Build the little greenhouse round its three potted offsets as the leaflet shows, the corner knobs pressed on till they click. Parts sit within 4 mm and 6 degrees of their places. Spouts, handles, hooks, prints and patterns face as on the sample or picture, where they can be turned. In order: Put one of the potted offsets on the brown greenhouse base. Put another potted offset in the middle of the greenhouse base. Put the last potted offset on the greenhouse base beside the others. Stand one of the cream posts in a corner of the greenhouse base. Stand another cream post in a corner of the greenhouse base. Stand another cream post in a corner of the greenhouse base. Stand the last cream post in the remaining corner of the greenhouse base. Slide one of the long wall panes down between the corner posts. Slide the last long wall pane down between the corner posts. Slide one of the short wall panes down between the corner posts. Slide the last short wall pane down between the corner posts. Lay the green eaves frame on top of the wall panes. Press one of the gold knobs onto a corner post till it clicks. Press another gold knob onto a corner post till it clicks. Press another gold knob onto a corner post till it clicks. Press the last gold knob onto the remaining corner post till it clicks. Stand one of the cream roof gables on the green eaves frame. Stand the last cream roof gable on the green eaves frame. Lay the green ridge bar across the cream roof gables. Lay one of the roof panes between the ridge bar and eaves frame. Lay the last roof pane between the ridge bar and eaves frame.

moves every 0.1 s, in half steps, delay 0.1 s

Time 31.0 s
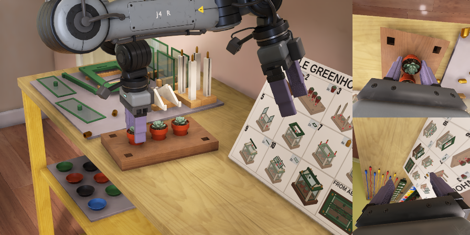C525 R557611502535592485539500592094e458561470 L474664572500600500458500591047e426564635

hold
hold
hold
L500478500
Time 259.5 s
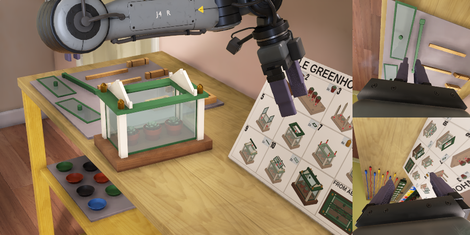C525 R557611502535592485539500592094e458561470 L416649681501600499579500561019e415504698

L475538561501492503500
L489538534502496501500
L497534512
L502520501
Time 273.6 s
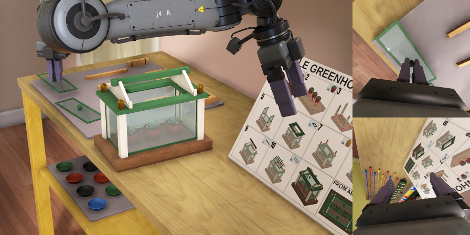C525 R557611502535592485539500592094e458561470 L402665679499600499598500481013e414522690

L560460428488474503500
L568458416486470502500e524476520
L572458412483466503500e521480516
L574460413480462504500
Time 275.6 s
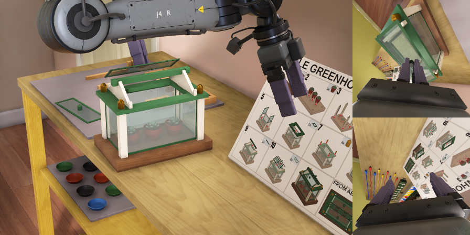C525 R557611502535592485539500592094e458561470 L479622588526582449538539584013e425533686

L505512494
hold
hold
hold
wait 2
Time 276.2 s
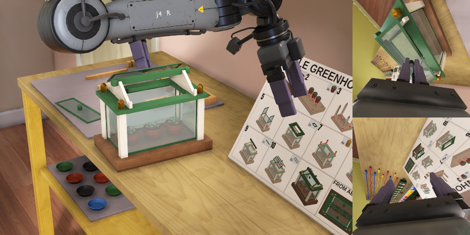C525 R557611502535592485539500592094e458561470 L480624586526582449537540584013e426536683

hold
L502502501
L501508503
L501510503502498501500
L500510500
L501510498
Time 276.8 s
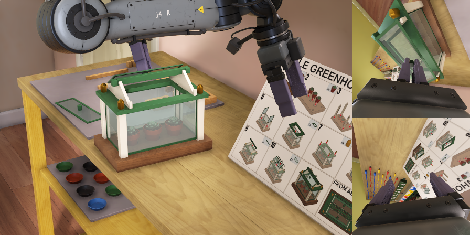C525 R557611502535592485539500592094e458561470 L480625587526582450537540584013e426536683

L500512500
L500512500
hold
hold
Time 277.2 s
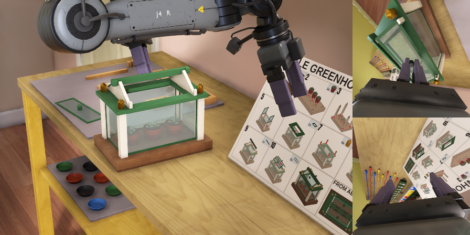C525 R557611502535592485539500592094e458561470 L480628587526582450536540584013e426538682

L500500500500500500500
hold
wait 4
L498500499500500500512
hold
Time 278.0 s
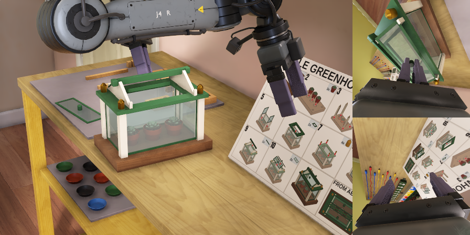C525 R557611502535592485539500592094e458561470 L480628587526582450536540584013e426538682

hold
hold
hold
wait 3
L497480507
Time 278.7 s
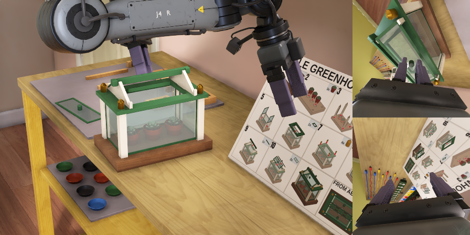C525 R557611502535592485539500592094e458561470 L480628587526582450536540584025e426538682

L494460513500498500504
L490460522501486498500
L485472528502470496500
L477490538504456495500
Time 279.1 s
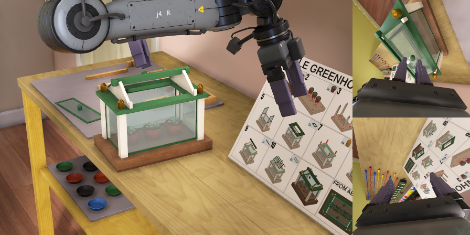C525 R557611502535592485539500592094e458561470 L479621589529582451533539586029e424533685

L471508546504446495500
L465518550507440494500
L462524551510440491500
L457530553512440492500
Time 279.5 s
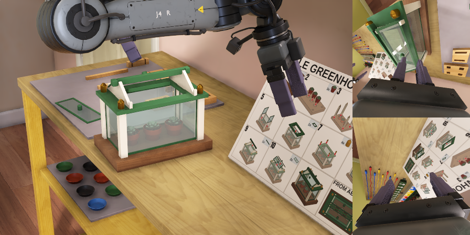C525 R557611502535592485539500592094e458561470 L472622599547582469499536593029e411530683

L451536557515440491500
L440542561518442493500
L428548562521444496500e446530421
L419554564524456500500
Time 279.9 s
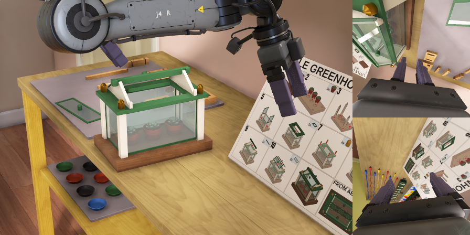C525 R557611502535592485539500592094e458561470 L461629612559581502459527587029e396535670

L411558561524468506500
L407560557518480513500
L410560550515490515500
L420558541512496516500
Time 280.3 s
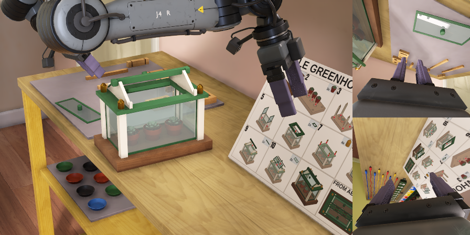C525 R557611502535592485539500592094e458561470 L442642625551581529438512577029e389538658

L435554528507500514500
L462548516502502510500
L485538509
L498520504501500503500
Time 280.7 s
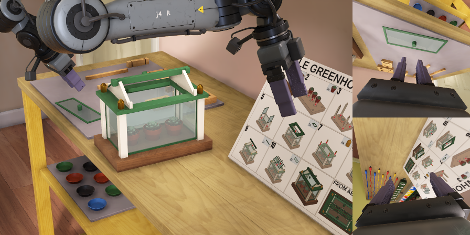C525 R557611502535592485539500592094e458561470 L428654632543583534436501577029e387539654

L500506500
L500500500
hold
hold
hold
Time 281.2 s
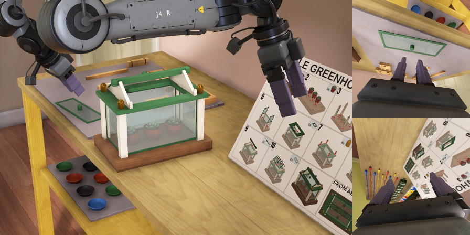C525 R557611502535592485539500592094e458561470 L428656632542584535436500577029e388540653

hold
L505518502e512510499
L510534502
L513540501
L506540501
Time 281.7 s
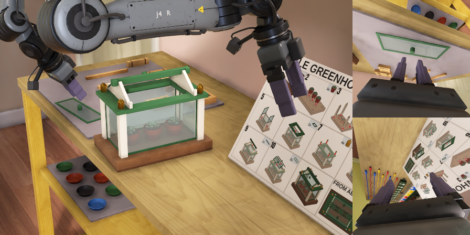C525 R557611502535592485539500592094e458561470 L429661633543583535436500577029e390542652

L504536502
L502530501
L500516500
hold
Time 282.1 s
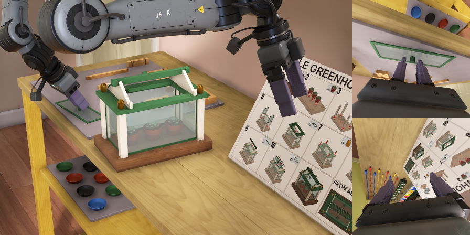C525 R557611502535592485539500592094e458561470 L430669633543583535436500577029e392547647

hold
L500500500499500502472
hold
hold
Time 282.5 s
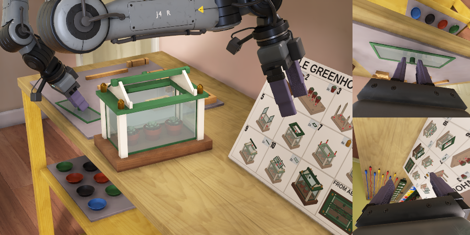C525 R557611502535592485539500592094e458561470 L430669633542584535436500577029e392547647

hold
hold
hold
hold
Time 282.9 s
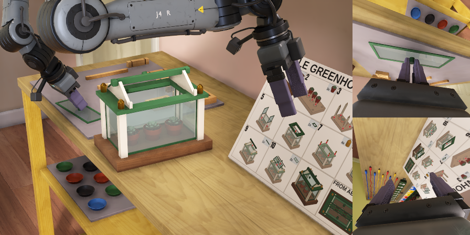C525 R557611502535592485539500592094e458561470 L430669633542584535436500577012e392547647

hold
L500480500501502498500
L502456496502506496500
L504432491505516494500
L511414481507526490500e488468541
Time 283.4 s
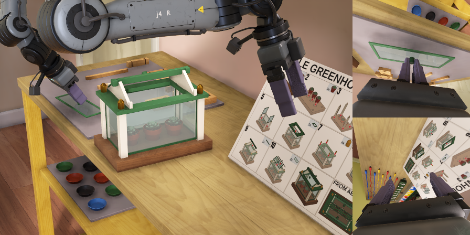C525 R557611502535592485539500592094e458561470 L430662632544583534439500580012e391544649

L516402463508536488500e494468543
L525398450508542488500
L531402435505546489500
L537410427504550491500
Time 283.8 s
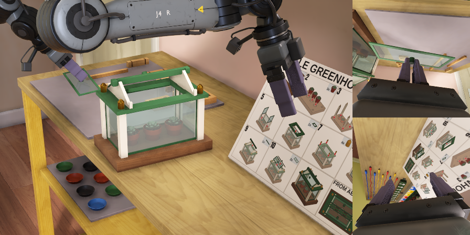C525 R557611502535592485539500592094e458561470 L434640623559578523464499593012e389537659

L545418419502554496500
L552426414499556502500
L556438413500556509500
L561448413502556514500e544504535
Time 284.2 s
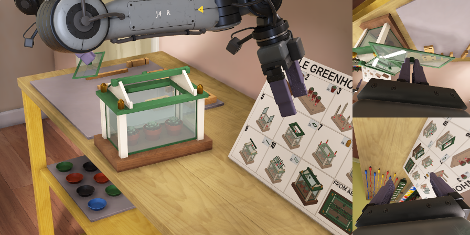C525 R557611502535592485539500592094e458561470 L444623605563578498504499600012e392532668

L564458415504556520500e548518524
L566466420506554525500
L567476425509552528500
L568484432516550529500
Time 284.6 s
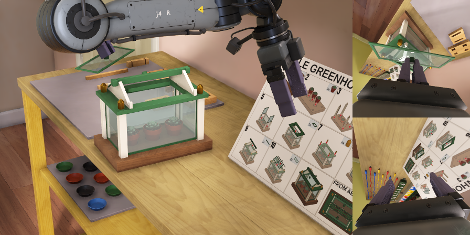C525 R557611502535592485539500592094e458561470 L459614587544587479545499589012e401536672

L572494438521546531500
L576502442524544530500
L579512450529544528500
L578520458530540526500
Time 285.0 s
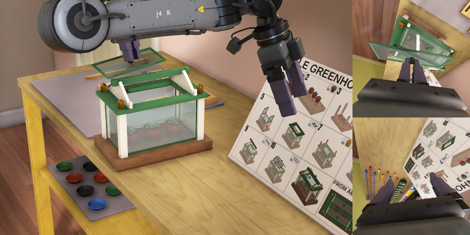C525 R557611502535592485539500592094e458561470 L475613574516597484574499567012e415553659

L569528467528534521500
L550536476524526515500
L530536492514516508500
L510532498506508505500
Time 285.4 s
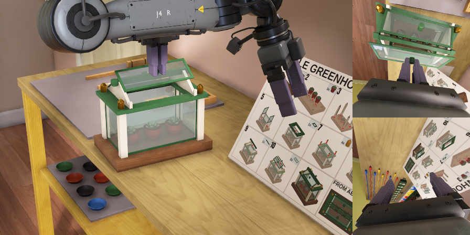C525 R557611502535592485539500592094e458561470 L489620567500600502588499547012e432564637

L500520500
hold
hold
hold
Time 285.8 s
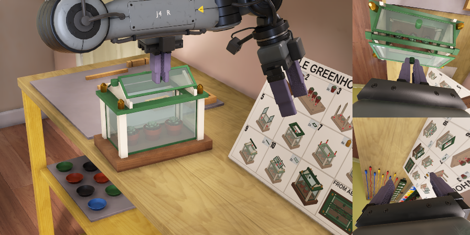C525 R557611502535592485539500592094e458561470 L489624567499600503589500545012e433565634

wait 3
L498502499
L498506499
L499510502
L499512502
L500512500
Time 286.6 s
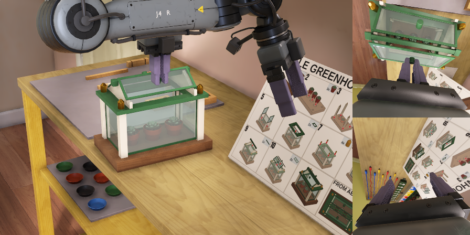C525 R557611502535592485539500592094e458561470 L489625567499600503589500545012e433565634

L501512498501500498500
L500508500
hold
hold
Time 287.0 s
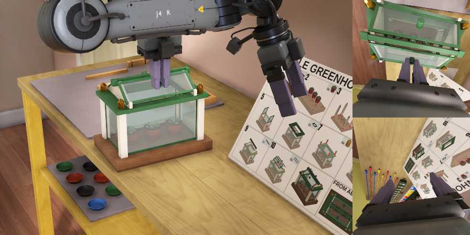C525 R557611502535592485539500592094e458561470 L489627567499600504589499545012e433565634

hold
L500502500500500500512
hold
hold
hold
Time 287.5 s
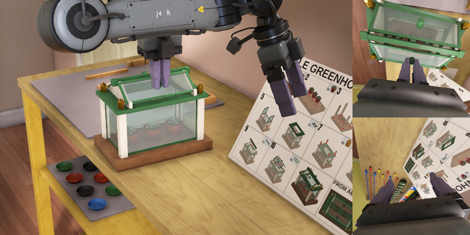C525 R557611502535592485539500592094e458561470 L489627567499600503589499546012e433565634

L500500500
hold
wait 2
L500478500
L500456500
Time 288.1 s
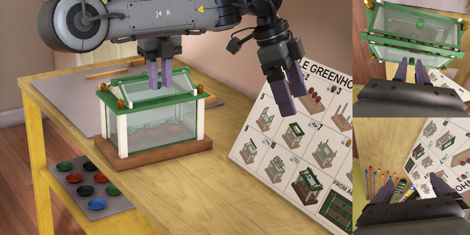C525 R557611502535592485539500592094e458561470 L489627567499600504589499546024e433565634

L502452501
L501460498
L499478497
L500494500
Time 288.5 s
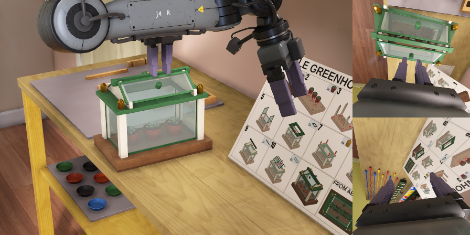C525 R557611502535592485539500592094e458561470 L489618567499600503589499545024e436565636

hold
hold
hold
Le494502495
Le484502491
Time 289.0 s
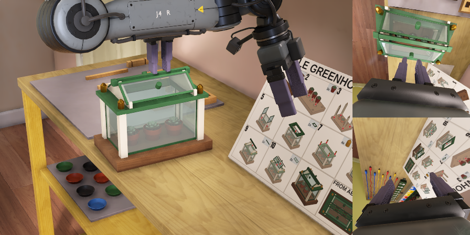C525 R557611502535592485539500592094e458561470 L489617567499600504589499545024e436565636

Le479500488
Le480500487
Le481500485
L499496502e482500487
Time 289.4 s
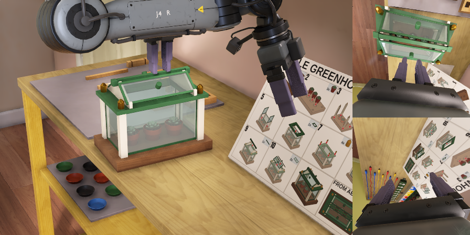C525 R557611502535592485539500592094e458561470 L489617567499600504589499546024e432565634

L498482504e485500495
L495474511498498499540
L485486528494498495540
L473504549492498494540
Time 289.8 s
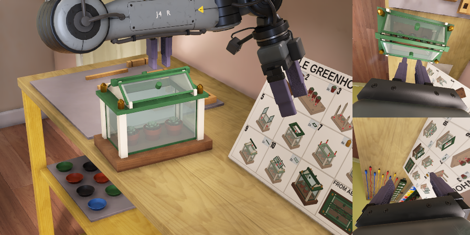C525 R557611502535592485539500592094e458561470 L489614568499600503589499546024e428565633

L461518572490498493540
L455524585488498492540
L449526595492500494534
L445524598
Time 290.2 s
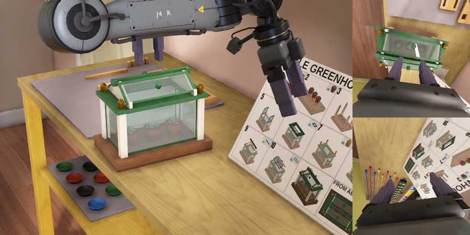C525 R557611502535592485539500592094e458561470 L481617583505600495588498547051e409557644

L445518603503502503500
L445512603506502505500
L449508595508500506500
L455504585508500506500
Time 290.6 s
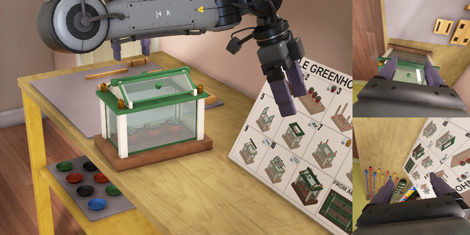C525 R557611502535592485539500592094e458561470 L468621605503600495589499546070e383543635

L466504561507502503500
L478504540
L492502523502500501500
hold
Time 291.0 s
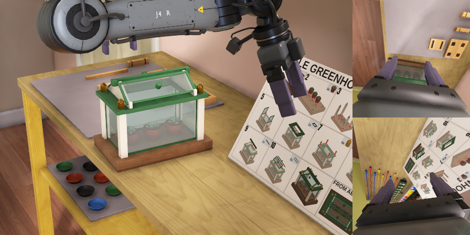C525 R557611502535592485539500592094e458561470 L460622620501600500589499545070e375537624

hold
hold
hold
hold
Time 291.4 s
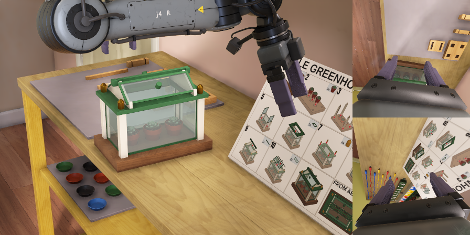C525 R557611502535592485539500592094e458561470 L460622621500600500589500546070e375537622

hold
hold
hold
hold
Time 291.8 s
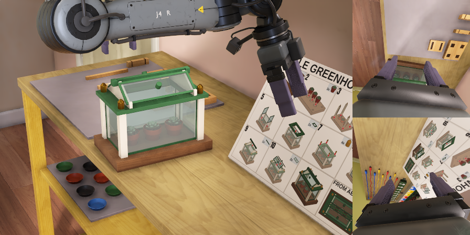C525 R557611502535592485539500592094e458561470 L460622621500600500589500546070e375537622

hold
hold
hold
hold
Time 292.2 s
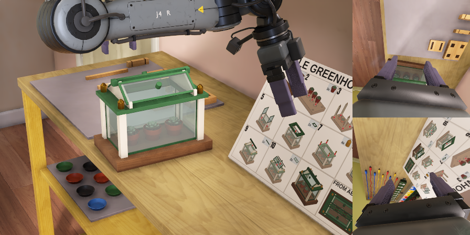C525 R557611502535592485539500592094e458561470 L460622621500600500589500546070e375537622

done
